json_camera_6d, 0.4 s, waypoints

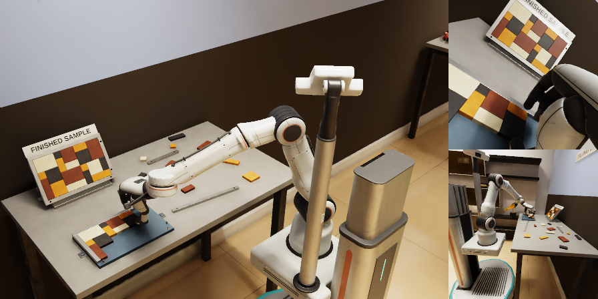R -319 225 1719, -14 76 64, -61 -57 55, 36, tips 21 27 163, 21 107 166, 9 62 104, -14 57 92, -30 56 83. Base. Camera 1982, 2 -86 -52
{"arm": {"position": [-0.319, 0.225, 1.719], "rotation": [-0.778, 0.315, -0.544, -0.613, -0.571, 0.546], "gripper": 0.036, "thumb": [0.021, 0.027, 0.163], "index": [0.021, 0.107, 0.166], "middle": [0.009, 0.062, 0.104], "ring": [-0.014, 0.057, 0.092], "little": [-0.030, 0.056, 0.083]}, "base": [0.000, 0.000, 0.000]}

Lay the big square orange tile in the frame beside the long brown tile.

{"arm": {"position": [-0.203, 0.166, 1.777], "rotation": [-0.961, 0.131, -0.242, -0.269, -0.631, 0.727], "gripper": 0.038, "thumb": [0.022, 0.027, 0.165], "index": [0.021, 0.107, 0.167], "middle": [0.009, 0.062, 0.104], "ring": [-0.014, 0.057, 0.094], "little": [-0.030, 0.056, 0.083]}, "base": [0.000, 0.000, 0.000]}
